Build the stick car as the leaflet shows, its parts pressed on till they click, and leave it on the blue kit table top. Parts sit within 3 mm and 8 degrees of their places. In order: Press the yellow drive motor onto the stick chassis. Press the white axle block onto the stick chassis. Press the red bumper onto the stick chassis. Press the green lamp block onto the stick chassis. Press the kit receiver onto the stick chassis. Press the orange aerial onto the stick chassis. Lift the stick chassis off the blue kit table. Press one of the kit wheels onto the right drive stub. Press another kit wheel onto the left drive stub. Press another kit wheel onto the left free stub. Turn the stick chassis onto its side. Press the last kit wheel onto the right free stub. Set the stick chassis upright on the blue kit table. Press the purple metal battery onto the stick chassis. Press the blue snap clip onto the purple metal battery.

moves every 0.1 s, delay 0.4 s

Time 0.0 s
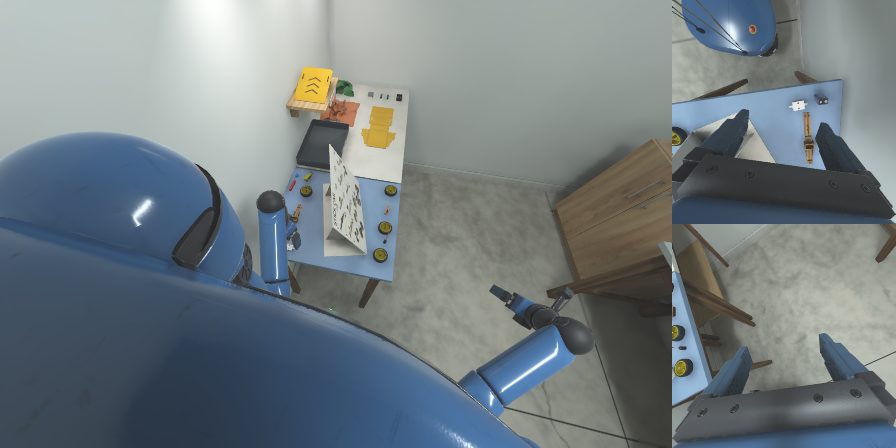C559 R639688293517583554586514451094e560653222 L452689343500600500414500551094e459653267

hold
B503502500
B509506499
B517512497
B525517496
B530520496
B532522496
B530521496
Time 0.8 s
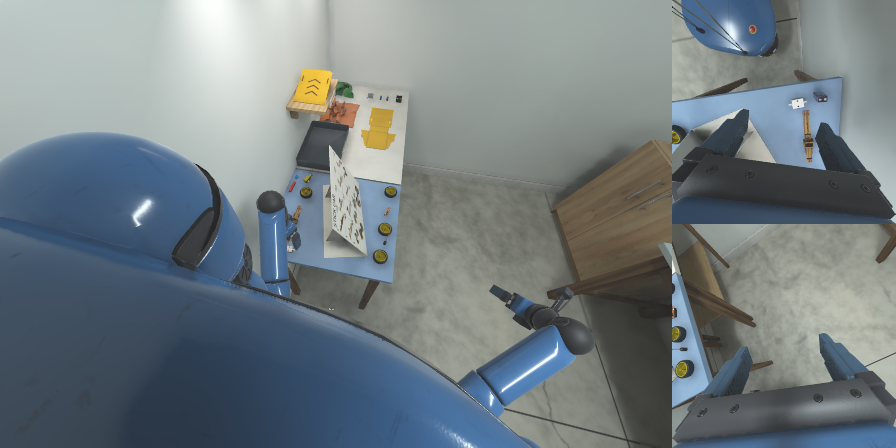C559 R638688293517583554586515451094e560653223 L452689344500600501414500551094e459653268

B527518496
B520514497
B512509498
hold
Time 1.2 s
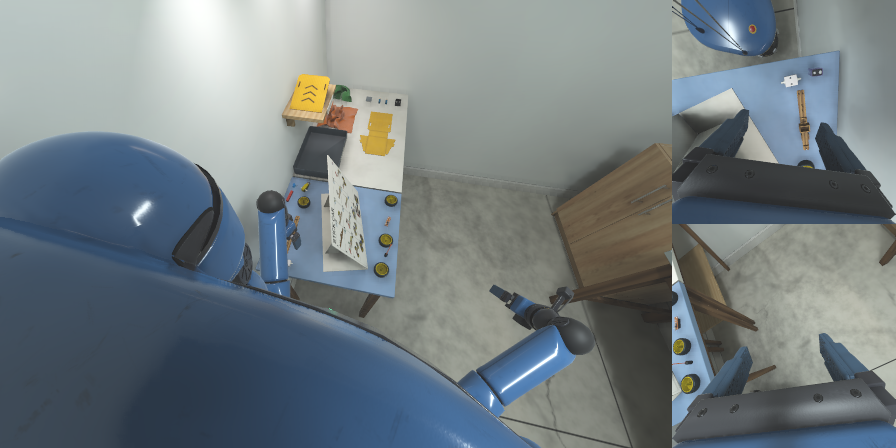C560 R638689292517583553586514451094e560653220 L452690343500600500414500551094e459653265

hold
B500500500
R500502499 L500502499
R500509501e500509500 L500509501e500509500
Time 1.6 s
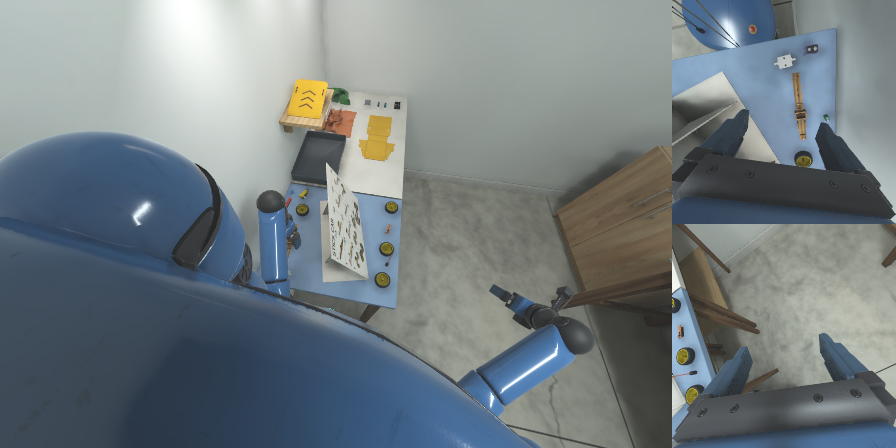C559 R638689292517583553586514451094e560653220 L452690343500600500414500551094e459653265

R500517502e500518500 L500517502e500518501
R500523501e500522500 L500523501e500522500
R500526500e499521500 L500526500e500521499
R500523499e499521500 L500523499e500520499
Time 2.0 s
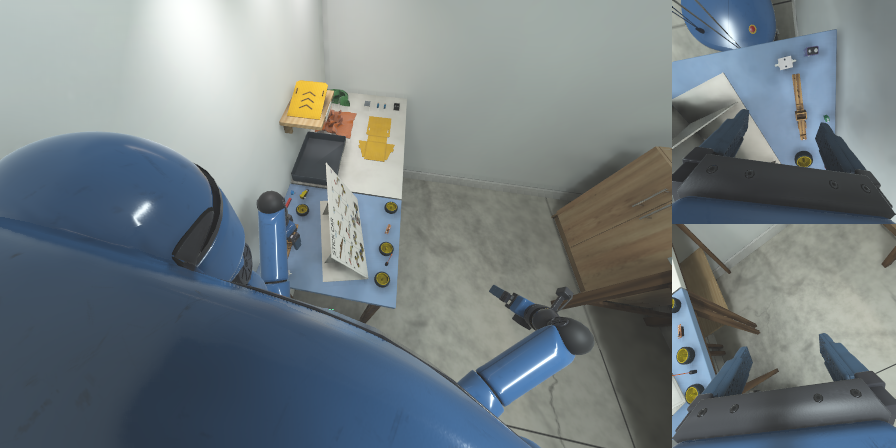C559 R639689293517583554586514451094e560653222 L452690344500600500414500551094e459653267

R500520499e500520500 L500520499e500520500
R500519500e500520500 L500519500e500520500
R500519500e500520500 L500519500e500520500
R500519500e500520500 L500519501e500520500
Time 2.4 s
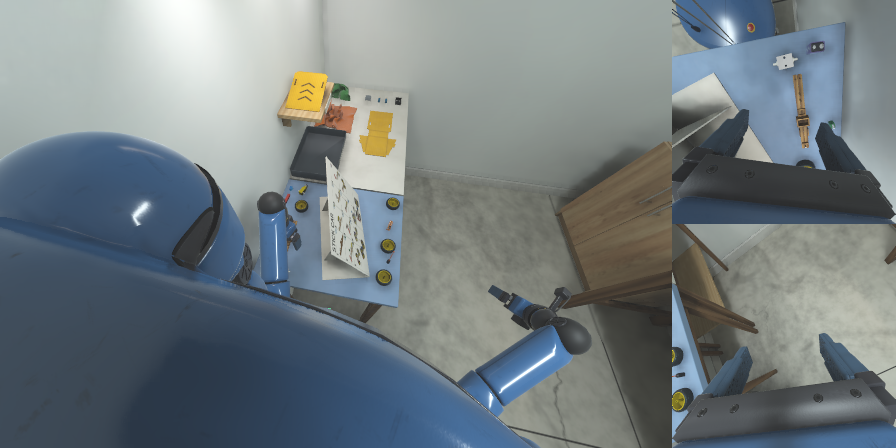C559 R638690292517583553586514451094e560652222 L452691343500600500414500551094e459652266

R500518500e500520500 L500518500e500520501
R500512500e501519501 L500512500e500520502
R500505500 L500505500
hold
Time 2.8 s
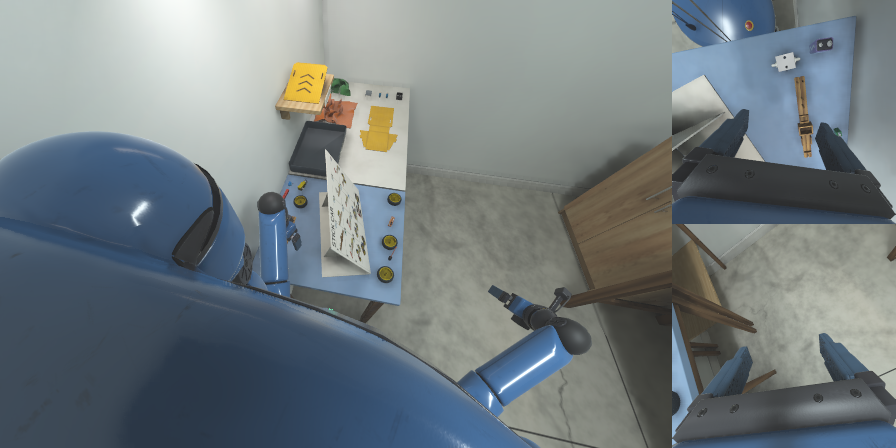C559 R639690293517583553586514451094e560652222 L452691343500600500414500551094e459652266

hold
hold
hold
L501501506500493499460
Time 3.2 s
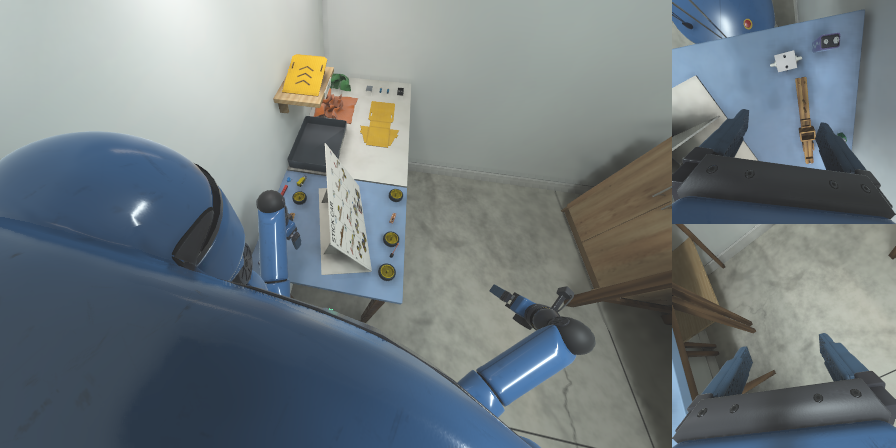C559 R638688293517583554586514451094e560653222 L452689343500600500414500551094e459653267

L503502513501485498460
L506504520501475498460
L507504526501467497500
L506503527500463495500
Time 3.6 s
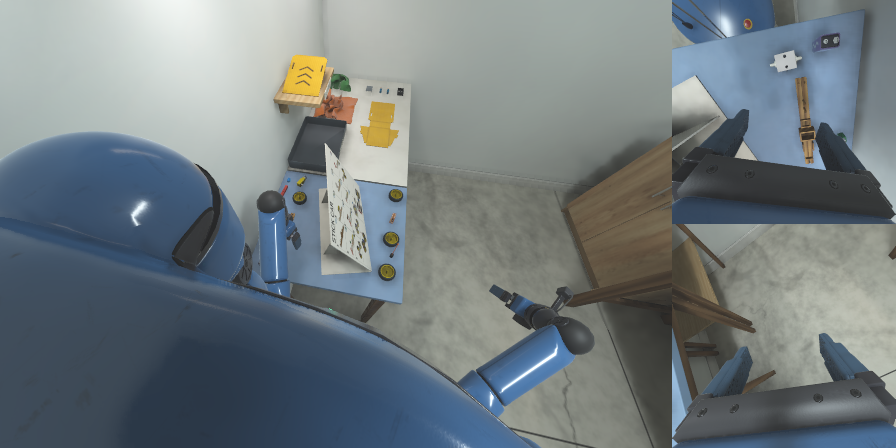C559 R639689293517583554586514451094e560653222 L452690345501600500412500547094e459653268

L505502525499460493465
L504501523498459493500
L504500522497459493500
L504499522497459492500
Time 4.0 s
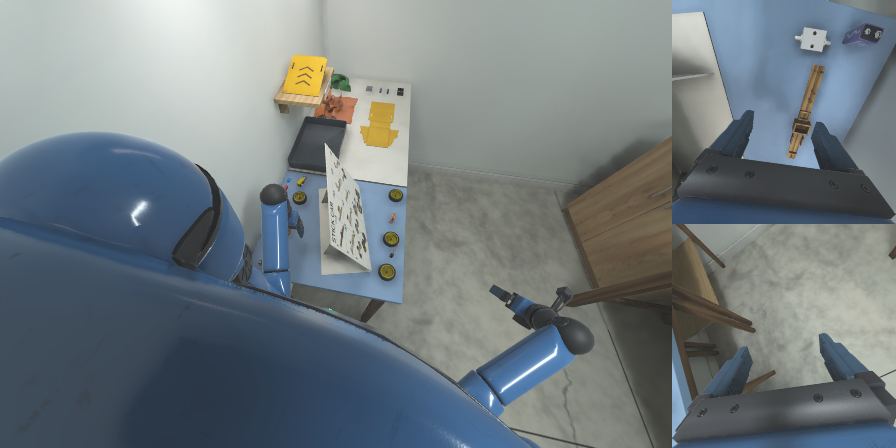C559 R639689293517583554586514451094e560653222 L455691353504600502401504510074e459653274

L504499522497459492500
L504500522497458492500
L503500522497458493500
L503499523497459493500
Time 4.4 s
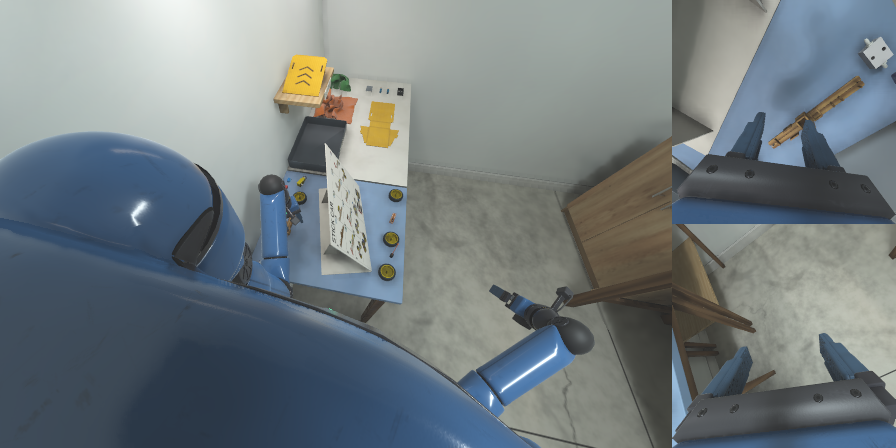C559 R639689293517583554586514451094e560653222 L457692364513599504415513449046e458653283

L503500523497459492500
L502500526497459492500
L501500530497459493500
L501500537497460493500
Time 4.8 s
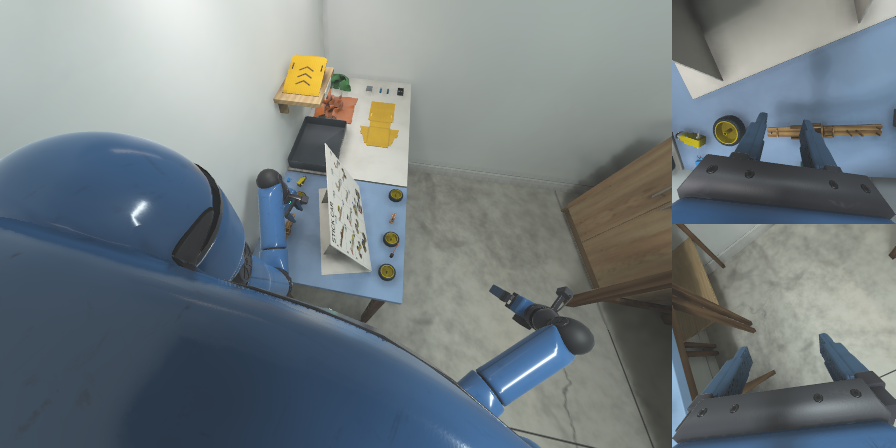C559 R639689293517583553586514451094e560653222 L458692374520597510464517408046e457652290

L500501543497462493500
L498502547498469494500
L497502550499475496500
L497502550499478497500
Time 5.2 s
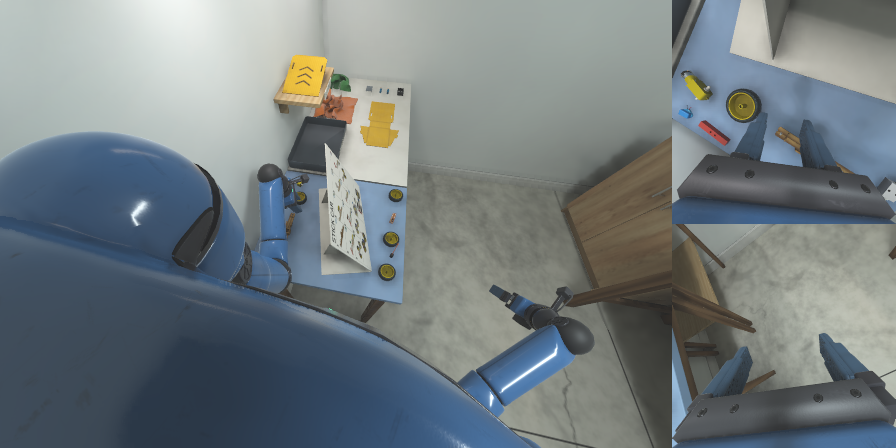C559 R639689293517583554586514451094e560653222 L459692387523596519527512405046e456650296

L497502548499480497500
L497502542499483497500
L498501534499486498500
L498500524500490499500
